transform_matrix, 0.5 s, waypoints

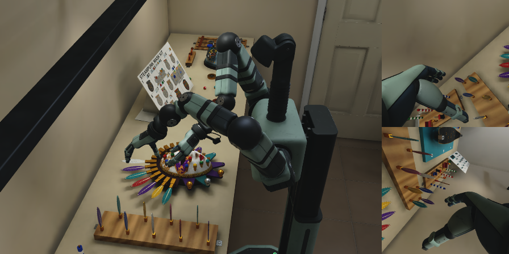R 419 50 275, 74 -20 -64, 26 97 1, 81, tips 13 -11 103, 20 89 104, 5 90 105, -9 34 56. L 509 152 356, 0 0 -100, -100 0 0, 81, tips 13 10 103, 18 -89 104, 3 -89 105, -11 -90 102. Base. Camera 314 1204 1249, 3 -81 -59, -100 -2 -1
right matrix: -0.620 0.262 0.739 0.419 0.174 0.965 -0.196 0.050 -0.765 0.007 -0.644 0.275; gripper: 0.081; thumb: 0.013 -0.011 0.103; index: 0.020 0.089 0.104; middle: 0.005 0.090 0.105; ring: -0.009 0.034 0.056
left matrix: 0.000 -1.000 -0.002 0.509 -1.000 0.000 -0.001 0.152 0.001 0.002 -1.000 0.356; gripper: 0.081; thumb: 0.013 0.010 0.103; index: 0.018 -0.089 0.104; middle: 0.003 -0.089 0.105; ring: -0.011 -0.090 0.102
base: 0.000 0.000 0.000

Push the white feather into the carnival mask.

right matrix: -0.628 0.259 0.734 0.419 0.174 0.966 -0.192 0.049 -0.759 0.007 -0.651 0.255; gripper: 0.073; thumb: 0.013 -0.003 0.104; index: 0.020 0.078 0.105; middle: 0.005 0.081 0.105; ring: -0.009 0.034 0.055
left matrix: 0.000 -1.000 -0.001 0.506 -1.000 0.000 0.000 0.164 0.000 0.001 -1.000 0.331; gripper: 0.074; thumb: 0.013 0.003 0.104; index: 0.018 -0.081 0.105; middle: 0.003 -0.081 0.105; ring: -0.011 -0.081 0.102
